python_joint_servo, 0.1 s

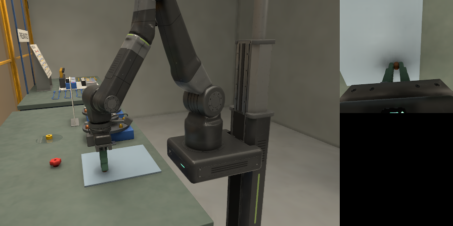R joints -18 37 108 0 35 17, 446 55 27, 0 0 -100, 0 100 0, 15. Torso joints 480. Base. Camera 503 847 417, -33 -90 -27, -94 34 -2
arm.servo_j([-0.308, 0.641, 1.887, 0.003, 0.614, 0.304])
arm.gripper.move(0.015)
torso.move(0.480)
base.move(0.000, 0.000, 0.000)

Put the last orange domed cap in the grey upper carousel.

arm.servo_j([-0.309, 0.616, 1.883, 0.003, 0.643, 0.306])
arm.gripper.move(0.009)
